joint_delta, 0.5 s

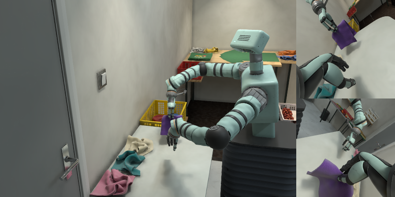R joints 85 43 -74 91 123 -60 -20, 487 8 286, 0 2 -100, -4 100 2, 4, tips 12 23 105, 18 39 105, 3 40 106. L joints 45 78 -54 119 89 -43 6, 436 215 212, 3 -5 -100, -57 82 -6, 34, tips 13 -16 105, 18 -62 105, 3 -62 105. Torso joints 236. Base. Camera 147 1504 997, 29 -89 -36, -95 -29 -3

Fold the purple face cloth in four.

R482602495572444555583496t503525492i497486493m501492495 Lt500500500i500500500m500500500 B500500500
